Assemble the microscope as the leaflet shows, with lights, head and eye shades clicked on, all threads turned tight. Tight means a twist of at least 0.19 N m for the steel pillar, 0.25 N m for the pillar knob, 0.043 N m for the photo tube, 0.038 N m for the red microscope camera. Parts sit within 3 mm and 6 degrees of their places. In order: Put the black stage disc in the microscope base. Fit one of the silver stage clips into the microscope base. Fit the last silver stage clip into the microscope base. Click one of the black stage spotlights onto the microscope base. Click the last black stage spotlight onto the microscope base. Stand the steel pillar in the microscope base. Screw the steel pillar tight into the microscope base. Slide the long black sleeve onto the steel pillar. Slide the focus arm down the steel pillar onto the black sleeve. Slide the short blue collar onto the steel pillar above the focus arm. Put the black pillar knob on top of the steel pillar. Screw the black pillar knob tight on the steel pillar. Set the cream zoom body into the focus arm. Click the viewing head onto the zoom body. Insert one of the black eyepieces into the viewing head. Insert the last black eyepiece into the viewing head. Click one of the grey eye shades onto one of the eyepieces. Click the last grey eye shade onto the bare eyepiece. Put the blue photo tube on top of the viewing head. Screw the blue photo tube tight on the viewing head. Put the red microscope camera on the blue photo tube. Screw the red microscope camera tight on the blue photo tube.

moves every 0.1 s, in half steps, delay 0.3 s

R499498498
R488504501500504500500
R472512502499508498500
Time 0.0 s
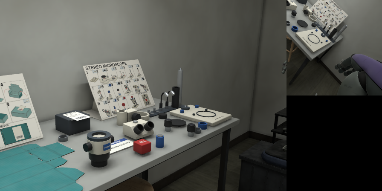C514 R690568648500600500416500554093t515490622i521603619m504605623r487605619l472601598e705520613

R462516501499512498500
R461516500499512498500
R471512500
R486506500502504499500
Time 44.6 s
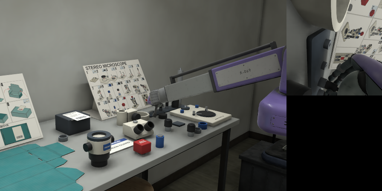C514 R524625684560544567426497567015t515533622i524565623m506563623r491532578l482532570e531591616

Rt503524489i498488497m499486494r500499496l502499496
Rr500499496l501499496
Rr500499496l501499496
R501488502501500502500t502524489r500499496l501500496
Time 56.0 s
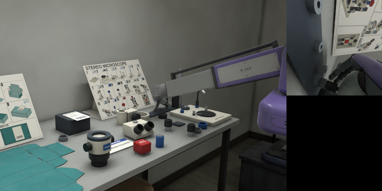C514 R533625695567550554438497579021t515530622i524568623m506566623r491531578l481532570e533588628

hold
Ri500496499m500500499
Rt500507498i499498500m500496499r500500499l501500500
Rt502517494i499494499m500490497r500499496l501499498
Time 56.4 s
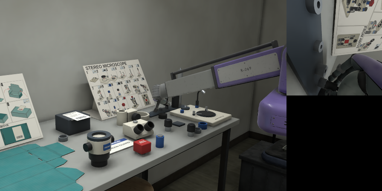C514 R533625695567550554438497579015t515533623i524564623m506562624r491531578l481532570e533588628

Rt503526489i498488497m499486494l502499496
Rt503527488i498486496m499485493r500499496
Ri498486496m499485493r500499496l502500496
Rr500499496l502500496
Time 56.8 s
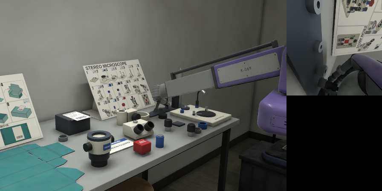C514 R533625695567550554438497579013t515534622i524562623m506561623r491531577l482532570e533588628

R503488501r500499496l501499496
R503474501r500499496l501499496
R508464487r500499496l500499496
R521466467r500499496
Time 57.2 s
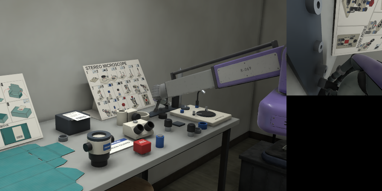C514 R533625695567550554438497579011t515535622i524561623m506560623r492530573l483531564e533588628

R536472442498498501500r500499496l500500498
R548472421r500500496
R553472408497498499500
R552476409r500500497l501501499
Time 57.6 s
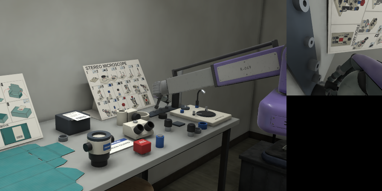C514 R534620692567550554438497579011t515535622i524561623m507560623r492529569l483530559e534584626

R547482417497500499500
R540486427497500499500
R531492443
R524498457
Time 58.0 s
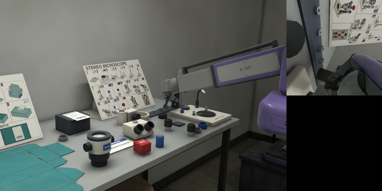C514 R544615676566551555437498578011t515535622i524561623m507560623r492528566l483530557e545578610

R515506473
R507514486
R502516496
R500510500
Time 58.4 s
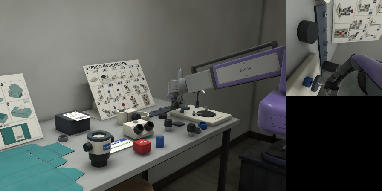C514 R550613663566552555437499577011t515535622i524561623m507560623r492528565l484531556e552575598

hold
hold
hold
R502500499498500501500
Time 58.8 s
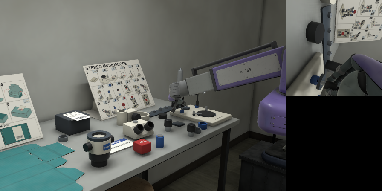C514 R551616662566552555437499577011t515535622i524561623m507560623r492528565l484531556e553578597

R501504502497502502500
R501504502497502502500
R501504502497502502500
R502502499
hold
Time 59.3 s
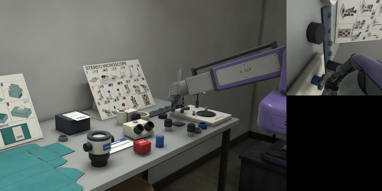C514 R551617662566553553437500578011t515535622i524561623m507560623r492528565l484531556e552578597

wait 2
R502500499
R502502499
R500506500
R500506500
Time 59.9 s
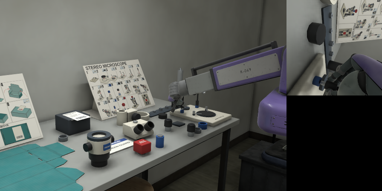C514 R551617662566554552438500578011t515535622i524561623m507560623r492528565l484531556e552578598

R500506500
hold
hold
hold
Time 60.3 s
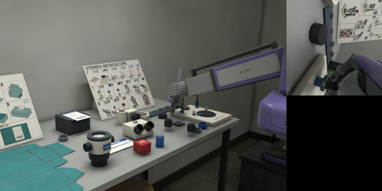C514 R551619662566554552438500578011t515535622i524561623m507560623r492528565l484531556e552579598

R503502501
R503506501
R503508501
R502510499
R502510499
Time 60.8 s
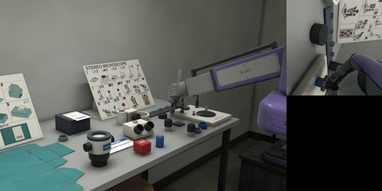C514 R551619662566554552438500578011t515535622i524561623m507560623r492528565l484531556e552579598

R502510499
R503512501
R503514501
R503516501t506526488m499484492r500501498l500500501
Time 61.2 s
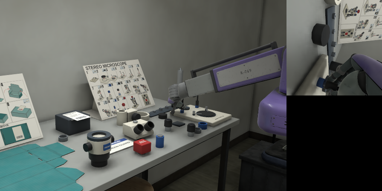C514 R551620662566554553438500578011t514535622i524561623m506560623r492528565l484531556e552580598

R503516501
hold
hold
R503502501
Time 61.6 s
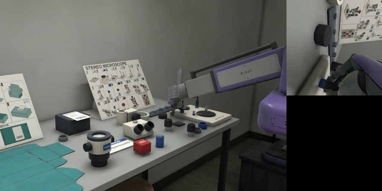C514 R551622662566554553438500578011t514535622i524561623m506560623r492528565l483531556e552582598

R503496501
R503496501
hold
hold
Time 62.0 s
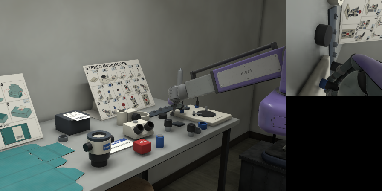C514 R551622662566554553438500578011t514535622i524561623m506560623r492529564l483531556e552582598

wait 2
R502500499500502500500
R502502499500506500500
hold
Rt504520492i498490498m499488495
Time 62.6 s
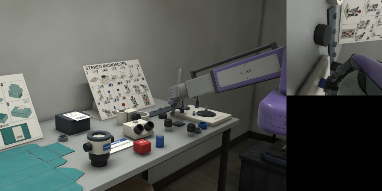C514 R551621662566554552438500578011t515534622i524561623m507560623r492529564l483531556e552581598

Rt501507498i499497500m500496499r500500499
R503502501501500502500t500499500i500501500m500501500r500499500l500500499
Rr499500500l500500499
Ri500501500m500501499r500501500l500500501
Rt501499500i500501500r500501500l500500501
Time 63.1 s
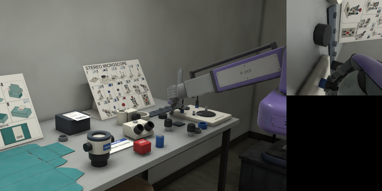C514 R551621662567554551440500580012t515534622i524561623m507561623r492529564l483531556e551581598

Rt501497500i500503500m500503500
Rt501493499i500509500m500507500r500500503l500500502
R500498500t500493500i500508500m500507500r500501507l500500508
Rt500496500i500503500r499501506l500499508
Rr499501505l500501506
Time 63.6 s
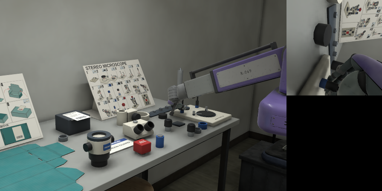C514 R551622662567554551440499580017t515531622i524564623m507563623r492529565l483531556e551582598

Rm499500500r499501503l500501503
Rr500501503l500501502
Rr500501503l500501502
R494494495l500501502
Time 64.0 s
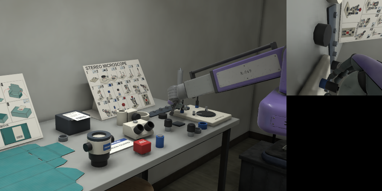C514 R551622662567554551440499580029t515525622i524570623m507570623r491530573l482531564e551581598

R483484485r500500503l500501505
R473474478
R468468478498502501500l500500502
R467456491496502508500t500497500i500503500m500503500l500500501
R470442516488504515500t500494500i500506500m500506500
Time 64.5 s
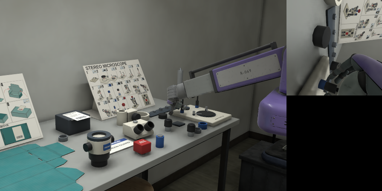C514 R549621661567554551440499580029t515525622i524570623m506570623r491531577l482532568e550580597

R478426546481504525500t500493500i500507500m500507500
R489414576475506534500
R499406595472508541500
R506402605473508542500
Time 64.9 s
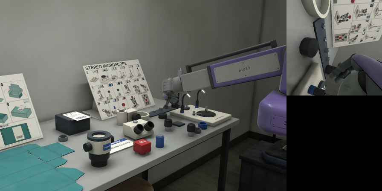C514 R543612659565559548441499581035t515523622i524573623m506573623r491531578l482532570e545572597

R515402608475508541500
R523404608477506540500
R531408610477506540500
R538414609478506539500
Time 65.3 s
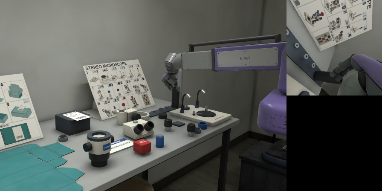C514 R541596676549581532445500584044t515518622i524577623m506577623r491531579l482532570e549549618

R543424606478508539500
R545436598480508538500
R540450584484506533500
R534460568488504528500
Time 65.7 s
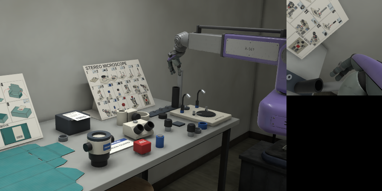C514 R545578697526595515449500586044t515518622i524577623m506577623r491531579l482532570e561529645

R524480546492504520500
R512504521495502511500
R503516505
hold
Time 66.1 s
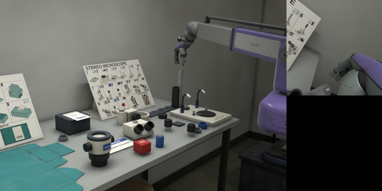C514 R552567715504600502453500588044t515518622i524577623m506577623r491531579l482532570e575519667

hold
hold
hold
R501498497
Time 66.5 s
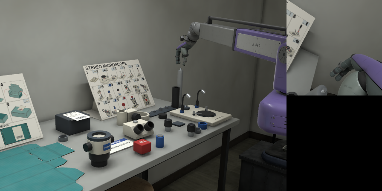C514 R554569718500600500454500589044t515518622i524577623m506577623r491531579l482532570e578520671

R499498496
hold
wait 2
R501514497
R501530497
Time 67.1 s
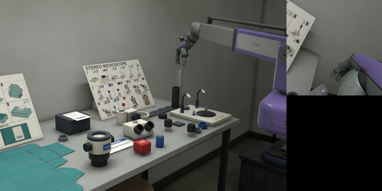C514 R553569717500600500454500589044t515518622i524577623m506577623r491531579l482532570e577520670

R501542497
R501542497
R502540496
R502530499t500503500i499493500m500498500
